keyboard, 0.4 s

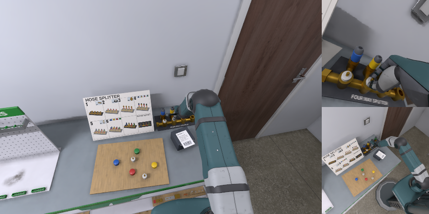R 97 851 713, -15 99 6, 12 -4 99, 3, tips 15 33 124, 16 58 125, 6 44 74. Base. Camera 929, 0 72 69, 100 0 0

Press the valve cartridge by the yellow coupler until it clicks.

> f1 x3 thumb 3 28 -13 index 5 -28 -13 middle 0 0 -4
